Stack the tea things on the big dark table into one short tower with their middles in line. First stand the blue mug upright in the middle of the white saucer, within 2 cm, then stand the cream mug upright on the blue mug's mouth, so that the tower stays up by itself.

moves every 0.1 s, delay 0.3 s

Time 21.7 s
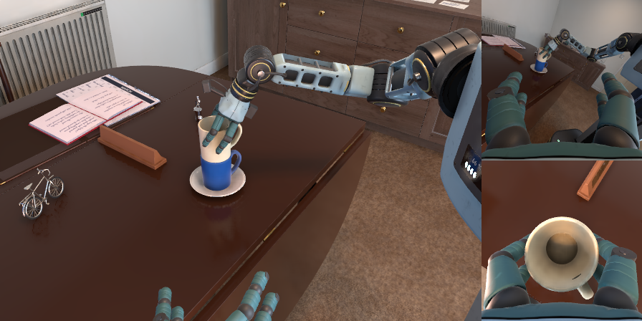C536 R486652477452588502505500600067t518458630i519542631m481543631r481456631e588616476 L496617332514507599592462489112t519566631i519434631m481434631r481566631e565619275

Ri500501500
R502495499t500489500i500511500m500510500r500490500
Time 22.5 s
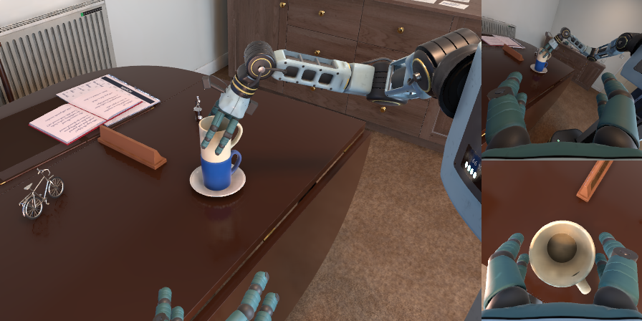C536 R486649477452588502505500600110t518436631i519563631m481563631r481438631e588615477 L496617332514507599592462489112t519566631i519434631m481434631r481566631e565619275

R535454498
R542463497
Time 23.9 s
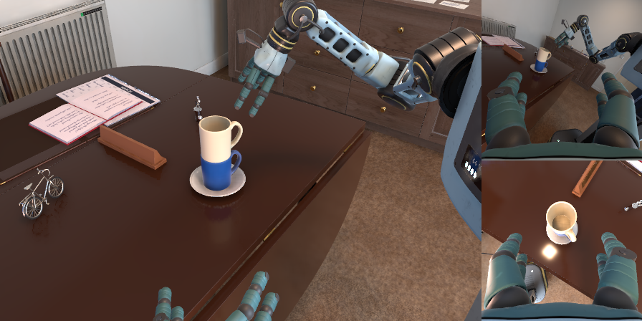C536 R506622477452588502505500600112t518434631i519566631m481566631r481434631e596616476 L496617332514507599592462489112t519566631i519434631m481434631r481566631e565619275

hold
hold
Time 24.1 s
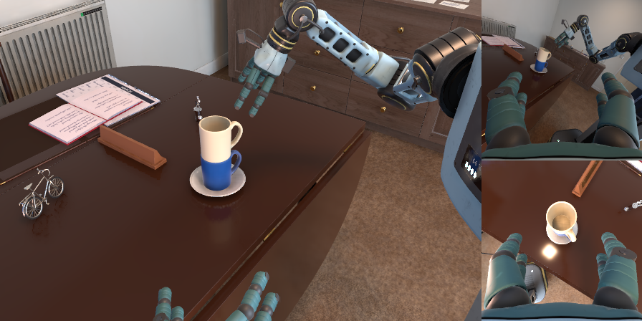C536 R506622477452588502505500600112t518434631i519566631m481566631r481434631e596616476 L496617332514507599592462489112t519566631i519434631m481434631r481566631e565619275

hold
hold
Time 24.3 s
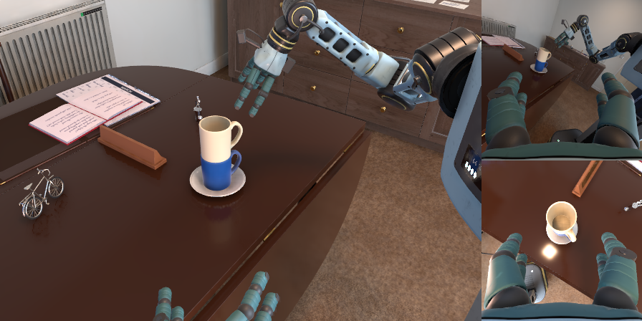C536 R506622477452588502505500600112t518434631i519566631m481566631r481434631e596616476 L496617332514507599592462489112t519566631i519434631m481434631r481566631e565619275

done
